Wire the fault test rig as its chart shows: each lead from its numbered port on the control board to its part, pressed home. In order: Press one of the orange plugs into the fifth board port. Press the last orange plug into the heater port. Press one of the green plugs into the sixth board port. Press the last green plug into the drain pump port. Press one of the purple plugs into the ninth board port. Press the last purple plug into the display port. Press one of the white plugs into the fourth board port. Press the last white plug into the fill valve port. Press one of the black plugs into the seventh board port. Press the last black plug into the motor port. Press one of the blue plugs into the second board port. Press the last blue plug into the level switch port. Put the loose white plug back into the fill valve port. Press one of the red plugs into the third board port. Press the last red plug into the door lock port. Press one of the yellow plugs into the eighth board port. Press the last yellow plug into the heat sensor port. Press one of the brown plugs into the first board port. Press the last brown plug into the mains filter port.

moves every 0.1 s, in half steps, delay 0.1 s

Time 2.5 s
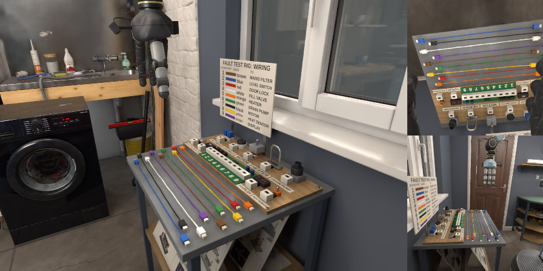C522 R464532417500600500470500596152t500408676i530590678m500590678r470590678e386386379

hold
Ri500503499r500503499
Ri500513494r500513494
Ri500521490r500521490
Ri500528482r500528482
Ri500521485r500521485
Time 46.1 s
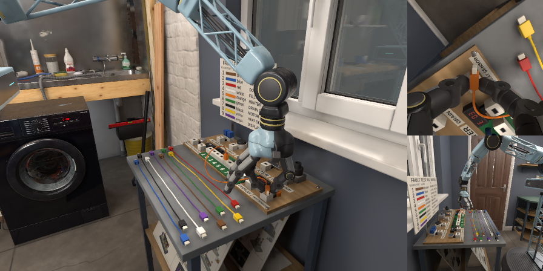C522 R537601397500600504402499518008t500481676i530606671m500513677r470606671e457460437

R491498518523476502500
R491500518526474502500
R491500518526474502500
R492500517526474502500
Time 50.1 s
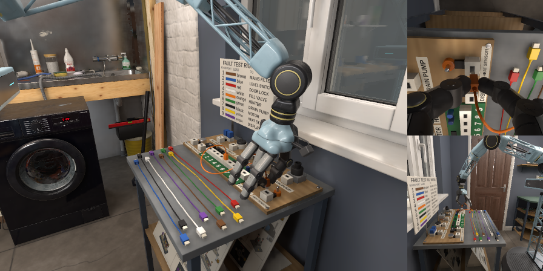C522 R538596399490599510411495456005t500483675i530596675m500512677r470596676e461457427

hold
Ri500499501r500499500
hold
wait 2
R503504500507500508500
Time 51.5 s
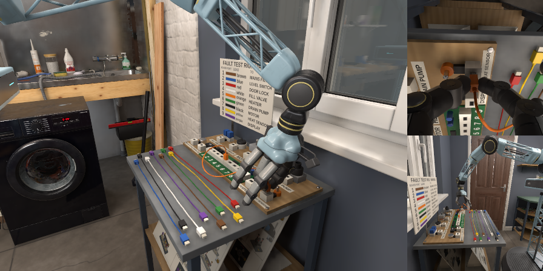C522 R539600399483597517411493455005t500483675i530595676m500512677r470595676e465463421

hold
R500510500
R500516500
R500520500
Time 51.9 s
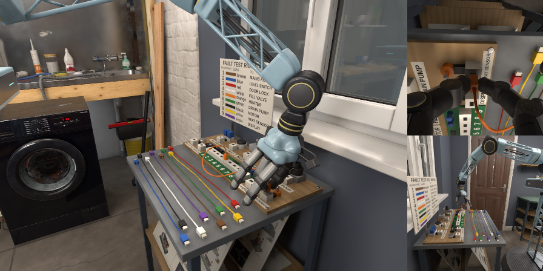C522 R539601399483597517411493455005t500483675i530595676m500512676r470595676e465464421

R499520502
hold
hold
R500512500m500470485
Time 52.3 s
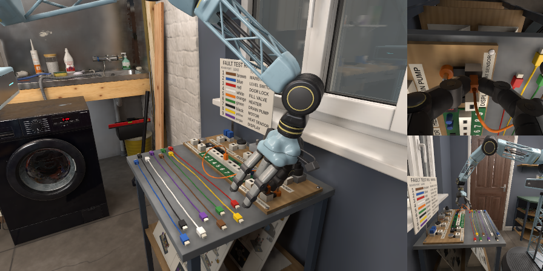C522 R539602399483597517411493455005t500483675i530595676m500512676r470595676e465464421

hold
R500506500
R500500500t500517492m500474488
R500500500t500507497m500489496
R500500500t500500499m500499500
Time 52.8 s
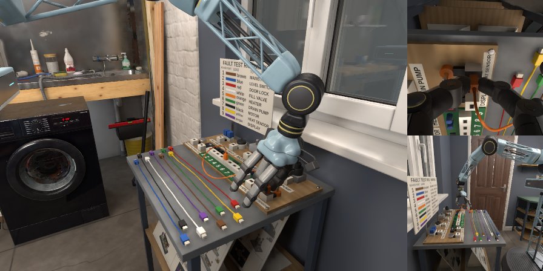C522 R539602399483597517411492455008t500481675i530595676m500513677r470595676e465464421

Rt500499500m500501500
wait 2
Rt500498500i500502499m500502500r500502499
Rt500494500i500509496m500507500r500509496
Rt500491500i500517491m500510500r500516492
Rt500494500i500520488r500517490
Rt500497500i500519487m500504501r500516489
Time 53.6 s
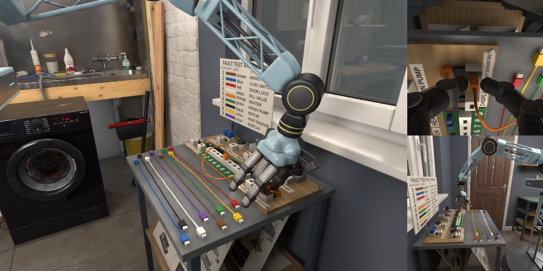C522 R539602399483597517411492455022t500475676i530606671m500521677r470605671e465464421

Ri500512491r500514489
R500500500498500499500i500509492m500500501r500512491
R499498504492500491500
R496498509483498482500
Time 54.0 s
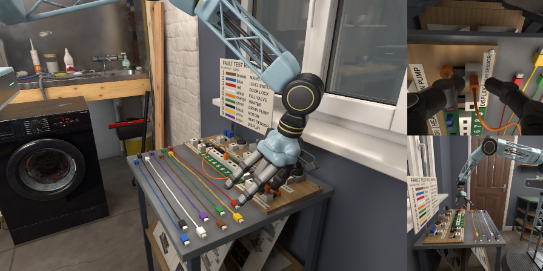C522 R539602399484597516411493455026t500474676i530621660m500523678r470622659e464463423

R493496512478498479500i500502498r500501499e462468564
R492496514477502478500
R497496508482530484500i500501499e463496570
R498498503490564493500
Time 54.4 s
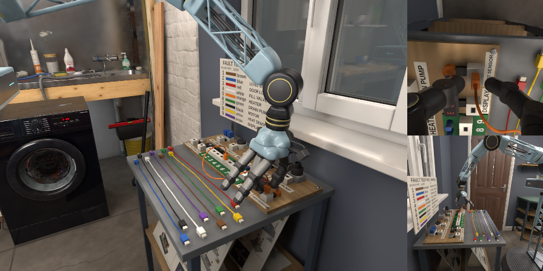C522 R538601401499600502409500458026t500474676i530624657m500523678r470624657e457459436

R500502500496584499500
R501502498500588500500
R500500500500588500500
R498500499498590499500
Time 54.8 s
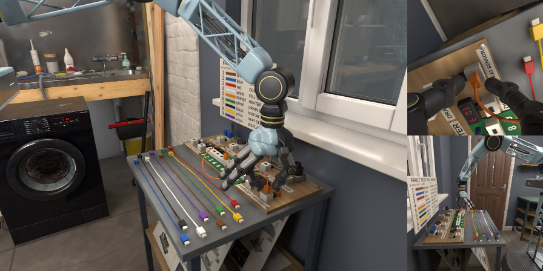C522 R538601401500600500401500516026t500474676i530625657m500523678r470624657e454464443

R500500500498588499500
R499500502500588500500
R500500500501586498500
R500500500501576498500
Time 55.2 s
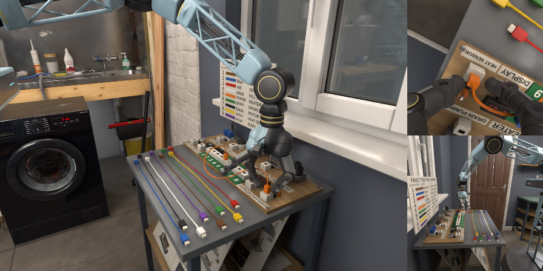C522 R538601401500600500432500573026t500474676i530625657m500523678r470624657e453469448

R498500499503546492500
R498500499509516484500
R495500496512502477500
R495500496515498474500
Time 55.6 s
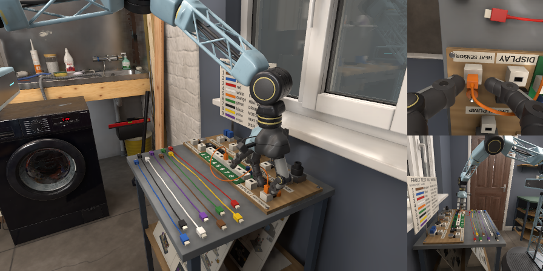C522 R538601401508600504456500590026t500474676i530625657m500523678r470624657e452465448

R494500498515498469500
R494500498517500468500
R492500497515500469500
R494502495514498471500e513462452
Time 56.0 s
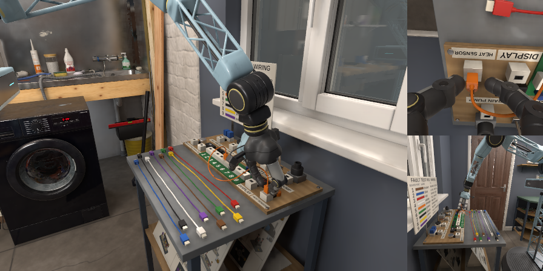C522 R537602401529595514456500590026t500474676i530625657m500523678r470624657e452454441

R494504498514498471500e513480462
R497502498515500474500
R496502499512500477500
R498502499509500482500
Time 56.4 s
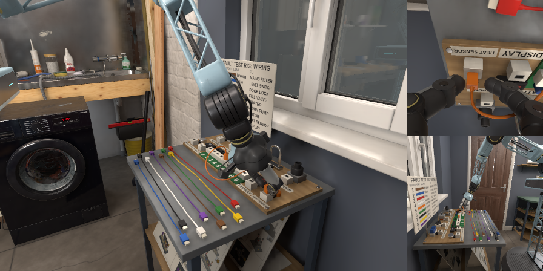C522 R537602400547585523455500589026t500474676i530625657m500523678r470624657e454453436

R498500499506500489500
hold
R500500500
Rt500501500m500498500
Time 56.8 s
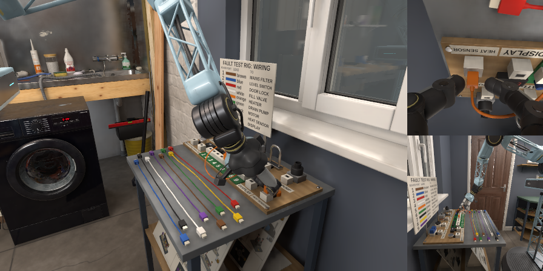C522 R537602400552581526455500590026t500474676i530625657m500523678r470624657e455454436

Rt500504500m500495500
Rm500495500
Rt500504500m500495500
Rt500504500m500495500
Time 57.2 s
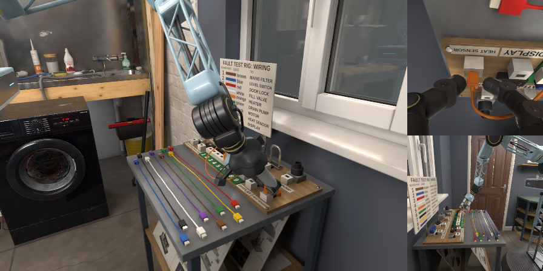C522 R537602400552581526455500589019t500477676i530625657m500519678r470624657e455454436

Rt500499500m500495500
Rm500495500
Rm500495500
Rm500498500
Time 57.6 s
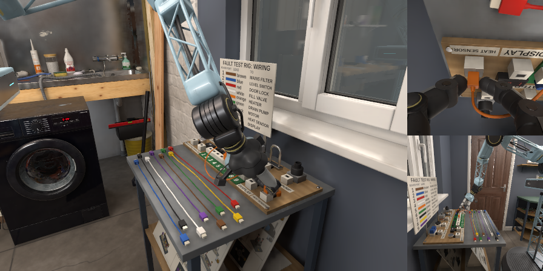C522 R537602400552581526455500589014t500476676i530625657m500514678r470624657e455454436

Rt500508498i500498502m500488495r500498502
Rt500517494i500495504m500477488r500494505
Rt500523491i500493506m500468482r500493506
R500496500i500492506r500492506
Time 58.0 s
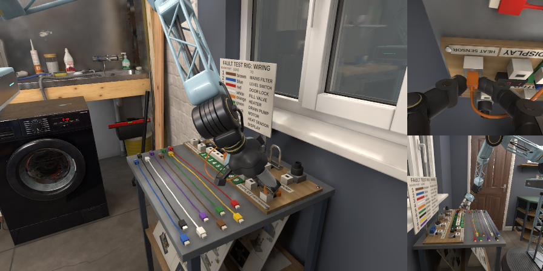C522 R537602400552581526455500589010t500479675i530621660m500512678r470620661e455454436

R500478500i500492506r500492506
R499458502t500521491i500492506r500492506
R501432506i500492505r500492505
R501424516i500492505r500492505
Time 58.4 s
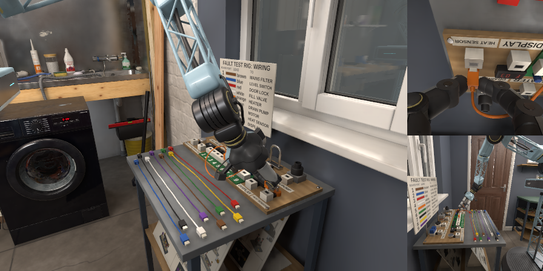C522 R537594401553581526455500590009t500479675i530611667m500512678r470611667e452447436

R507418530i500492505r500492505
R511418546502500501500i500492504r500492505
R517436570i500493504r500492505
R524466592502500501500i500493504r500492504
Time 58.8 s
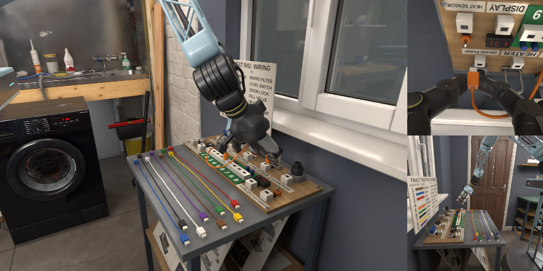C522 R539578410552581527455499589009t500479675i530602672m500512678r470602673e444433437

R527490608503500502500e475496534
R527500608504500501500i500494503
R525514601r500497501
R523534590503500500500
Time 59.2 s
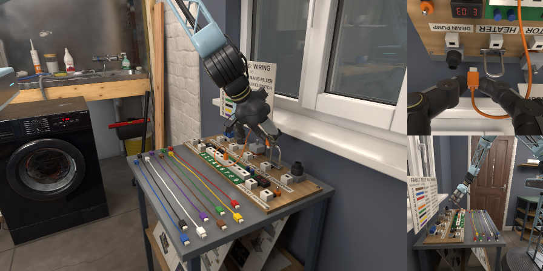C522 R545578432552581528455497589009t500479675i530596675m500512678r470596676e440434443

R517564568
R509582542
R504580518502500501500
R501560508
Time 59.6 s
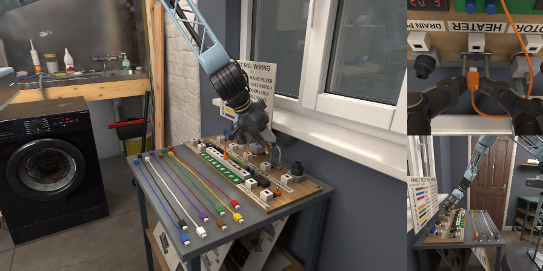C522 R547593443551581529455496589009t500479675i530595676m500512678r470594676e444447448

R502532501
hold
hold
hold
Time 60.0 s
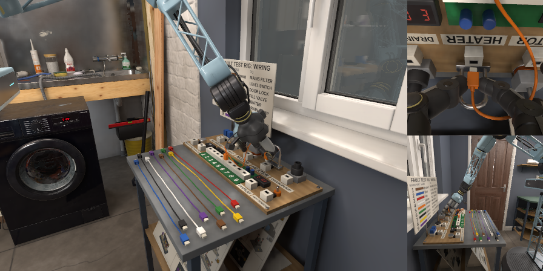C522 R547597443551581529455496589009t500479675i530595676m500512678r470594676e445450449

hold
R499504502497500498500e491510518
R498508503494498495500
R496514505
R498516499
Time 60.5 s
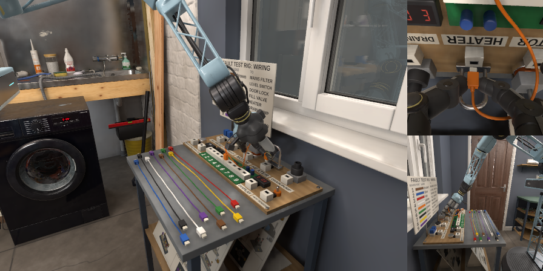C522 R547598443552581528455498589009t500479675i530595676m500512678r470594676e444452452

R501518496
R500518500
R499522502
R500526500
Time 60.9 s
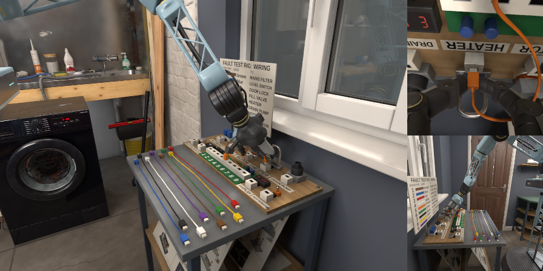C522 R547601443552581528455499589009t500480675i530595676m500512677r470594676e444456453

R500522500500500500500
R500516500
hold
R500514500
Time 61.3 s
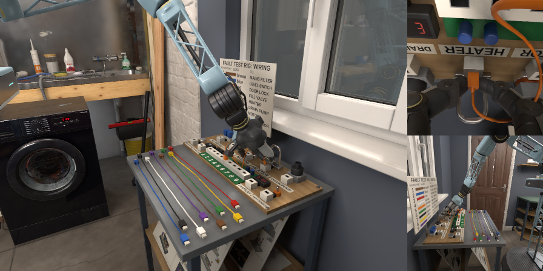C522 R547602443553580528455498589009t500480675i530595676m500512677r470595676e445457453

R500512500t500518493m500471485
R500504500t500513496i500499501m500478490
R500498500t500509497m500485494
R500496500t500503499i500499500m500495498r500499500
Rt500500499i500500499m500500499r500501500
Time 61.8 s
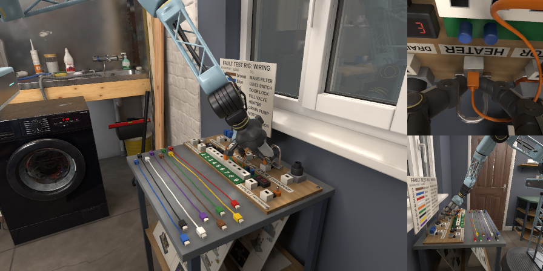C522 R547602443553580528455499589010t500479675i530594676m500512678r470595676e444456453

Ri500501499m500500499r500501500
Rt500500499m500500499
Rt500499500
Rt500498500m500502500
R500500500t500497500m500503500
Rt500497500
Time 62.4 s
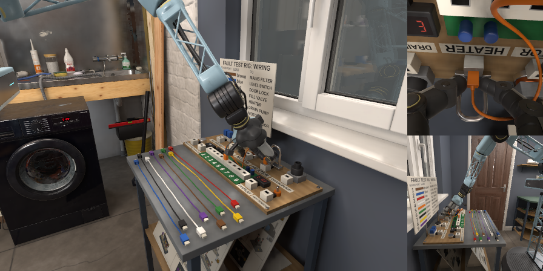C522 R547602443552581528455499589016t500476675i530595676m500516678r470596676e444456453

Ri500507497m500503500r500507497
R498496499i500515492m500505500r500517491
R490478493i500521488r500520488
R482456484t500501500i500519488r500519487
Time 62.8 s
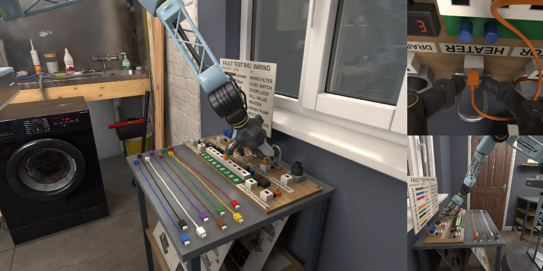C522 R546600443553581528455499589023t500474675i530608669m500520678r470609669e444454453

R485432466t500502501i500515489
R496418452i500510493r500509492
R504414441i500506495r500506495
R506416442i500504497m500499500e492434457
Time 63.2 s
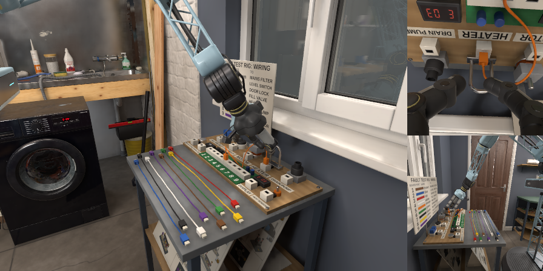C522 R545584434553580528455499589023t500476676i530623658m500522678r470622659e441440447

R495430459496494502500t500501500i500501499m500498500
R480452483493488502500t500504499i500495504m500494499r500497503
R460476513490478503500t500501500i500499500m500499500r500499500
R445492534488470506500t500501500i500502499r500500499
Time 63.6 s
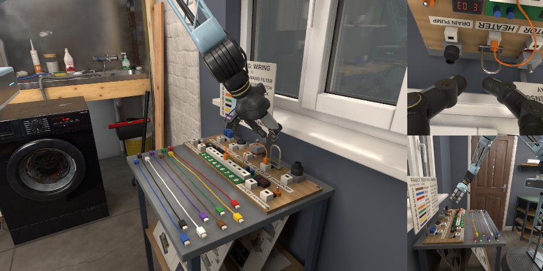C522 R541574430549582529447502585017t500478676i530621660m500518677r470623659e437430443

R437502545485468506500r500502498
R433506550484466505500
R432506551484466505500
R432504551485466506500
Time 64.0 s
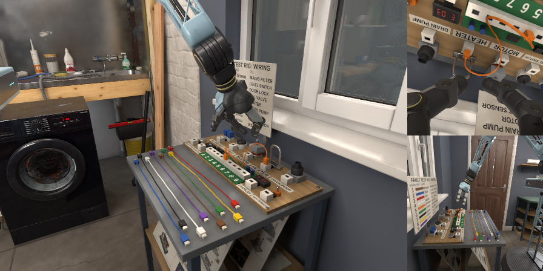C522 R527574440539587530428509568019t500477676i530625657m500520678r470625657e430426448

R432506551485466506500e462490531
R432506551485464506500e459492535
R431506553485466506500
R432506551484466505500
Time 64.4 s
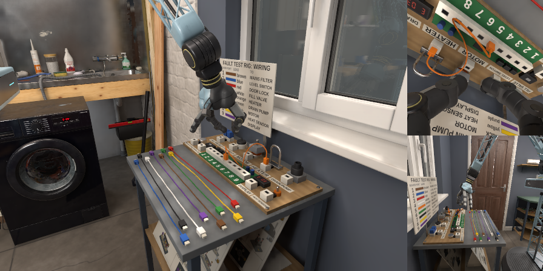C522 R512576450528591529413512547019t500477676i530625657m500520678r470625657e421424455

R435506551484466505500
R433506553485466506500
R432506551485466506500
R432506551484466505500
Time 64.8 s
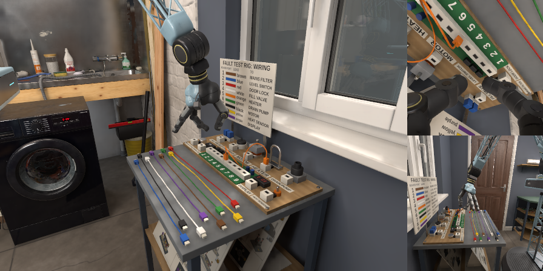C522 R497577461519595524403513522019t500477676i530625657m500520678r470625657e412422461

R432506551484466505500
R431508553485466506500
R429514555485466506500
R425520557484466505500
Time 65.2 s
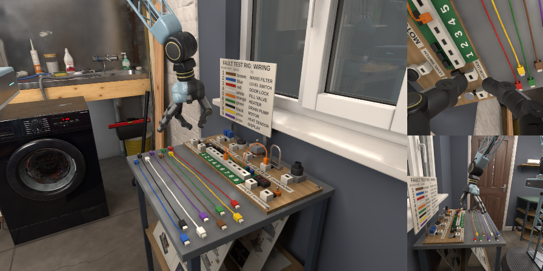C522 R482579472510598517401511496019t500477676i530625657m500520678r470625657e401423469

R421530559484468505500
R420540560485470506500
R423548557488472506500
R424554555489474504500
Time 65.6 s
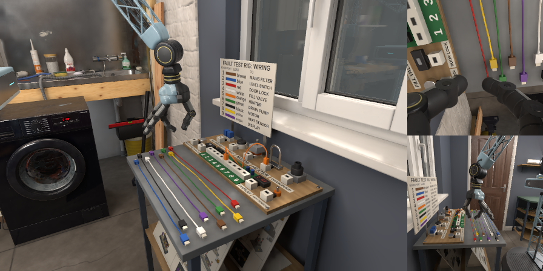C522 R466587484503600508404505473019t500477676i530625657m500520678r470625657e390429478

R425556554490476503500
R429554552490478503500
R443544543492482501500
R459530532494488501500
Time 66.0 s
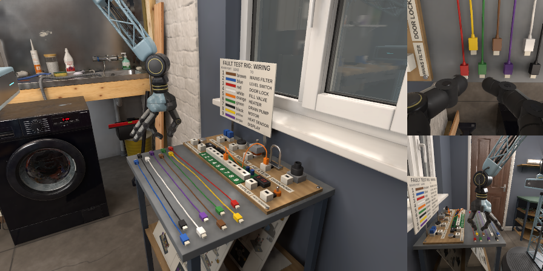C522 R451598495501600501410501457019t500477676i530625657m500520678r470625657e380437487

R479516514
R494504505499498502500
hold
hold
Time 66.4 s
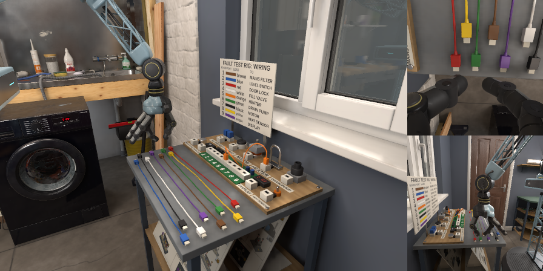C522 R449600497500600499411500455019t500477676i530625657m500520678r470625657e377440488

R499510484497500508500t500499500m500502500
R499520472495500514500
R501530468494500515500
R501530476495500514500
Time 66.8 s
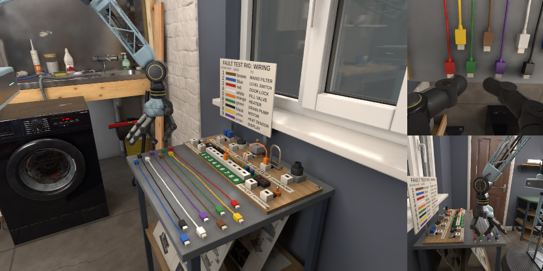C522 R448603493494600497411493455021t500477676i530625657m500521678r470625657e380442489

R500530487
R499528494
R494518495499500502500
R488508493
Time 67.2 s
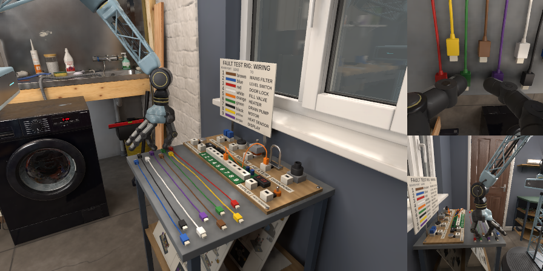C522 R448608491490599495411489455021t500477675i530625657m500522678r470625657e385447490

R483506490
R480504487
R486494492
R495482496500500500500m500499500
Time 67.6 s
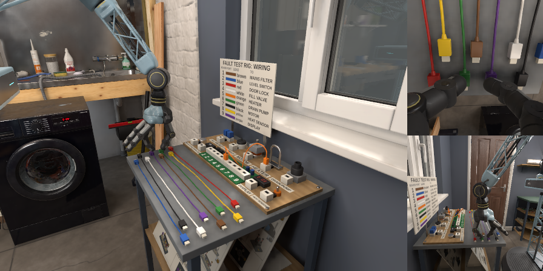C522 R445608489490599495411488455022t500476676i530625657m500522678r470625657e384446490

R507478500505500494500t500502499i500499501m500497499r500499501
R516484502507500488500t500503499i500494505m500495499r500493506
R519492502507500488500t500501500i500500499m500500501r500501500
R516496502507500488500t500501500i500500499m500499500r500500499
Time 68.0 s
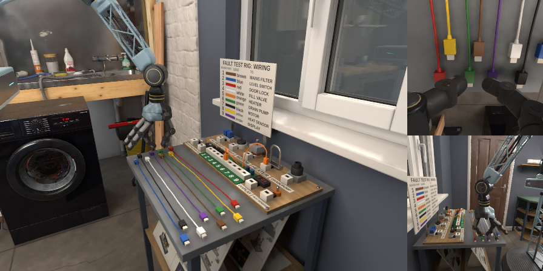C522 R448605490496600499411496455017t500478675i530621660m500518677r470621660e384441488

R510498500t500500501i500504497m500502501r500504497
hold
hold
Ri500499501
